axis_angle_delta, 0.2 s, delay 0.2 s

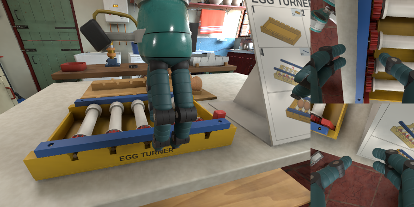R 428 -99 123, 32 23 -92, 83 -54 16, 32, tips 0 -25 145, 12 24 147, -12 24 146. L 341 89 60, -5 -1 -100, 82 57 -5, 51, tips 0 35 146, 12 -34 147, -12 -34 147. Base. Head 22 25. Camera 187 35 170, 84 34 -42, 38 -93 0

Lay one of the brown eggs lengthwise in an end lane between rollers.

right position: 0.0 0.0 0.0; gripper: 3.2; thumb: 0.0 0.0 0.0; index: 0.0 0.0 -0.1; middle: 0.0 0.0 0.0
left position: 0.4 0.3 2.2; rotation: 0.13 0.33 -0.93 2.9; gripper: 5.2; thumb: 0.0 0.0 0.0; index: 0.0 0.0 0.1; middle: 0.0 -0.1 0.0
base: 0.0 0.0 0.0
